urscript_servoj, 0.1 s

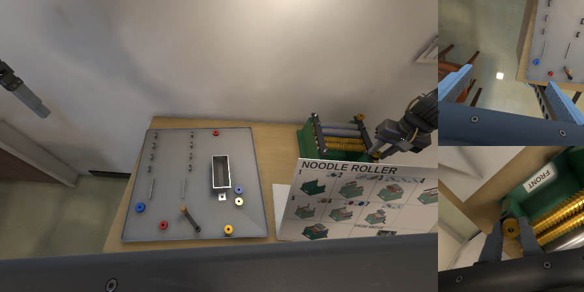R joints 109 74 -124 102 -74 2 -30, 415 -546 147, 0 0 -100, 54 84 0, 24. L joints 151 50 -135 118 -80 34 135, 420 400 396, 0 0 -100, -17 -98 0, 110. Torso joints 804. Base. Head -3 56. Camera 121 -4 668, 56 -3 -83, -5 -100 0
servoj([1.9110, 1.2836, -2.1709, 1.7823, -1.2830, 0.0366, -0.5236]) # right
rq_move(199) # right
servoj([2.6317, 0.8779, -2.3559, 2.0524, -1.3960, 0.5884, 2.3646]) # left
rq_move(0) # left
set_torso([0.804])
set_base([0.000, 0.000, 0.0000])
set_head([-0.0546, 0.9774])

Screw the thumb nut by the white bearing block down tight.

servoj([1.9089, 1.2877, -2.1665, 1.7859, -1.2856, 0.0344, -0.4802]) # right
rq_move(227) # right
servoj([2.6327, 0.8786, -2.3558, 2.0535, -1.3965, 0.5886, 2.3651]) # left
set_base([0.000, 0.000, -0.0002])
